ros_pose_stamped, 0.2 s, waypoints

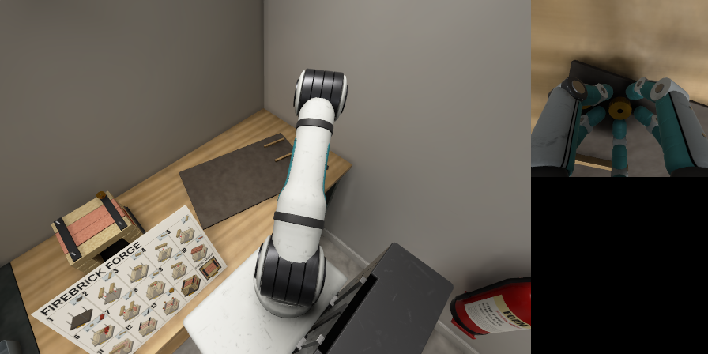R 362 -473 28, 0 0 -100, 76 65 0, 37, tips 0 -26 147, 25 -8 146, 16 21 146, -15 21 146, -25 -8 146. Base. Camera -5 131 900, 43 -43 -80, -70 -71 0
pose: {position: {x: 0.3625, y: -0.4726, z: 0.0285}, orientation: {x: -0.418, y: -0.908, z: 0.001, w: 0.001}}
gripper: {position: 0.0370}
thumb: {thumb_x: 0.0000, thumb_y: -0.0264, thumb_z: 0.1467}
index: {index_x: 0.0252, index_y: -0.0084, index_z: 0.1462}
middle: {middle_x: 0.0162, middle_y: 0.0215, middle_z: 0.1463}
ring: {ring_x: -0.0153, ring_y: 0.0212, ring_z: 0.1461}
little: {little_x: -0.0250, little_y: -0.0084, little_z: 0.1463}
base: {forward: 0.0000, left: 0.0000, turn_left: 0.000}

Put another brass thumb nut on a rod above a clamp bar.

pose: {position: {x: 0.3626, y: -0.4725, z: 0.0283}, orientation: {x: -0.418, y: -0.908, z: 0.001, w: 0.001}}
gripper: {position: 0.0310}
thumb: {thumb_x: 0.0000, thumb_y: -0.0214, thumb_z: 0.1467}
index: {index_x: 0.0212, index_y: -0.0064, index_z: 0.1462}
middle: {middle_x: 0.0132, middle_y: 0.0185, middle_z: 0.1463}
ring: {ring_x: -0.0133, ring_y: 0.0182, ring_z: 0.1461}
little: {little_x: -0.0211, little_y: -0.0064, little_z: 0.1463}
base: {forward: 0.0000, left: 0.0001, turn_left: 0.000}
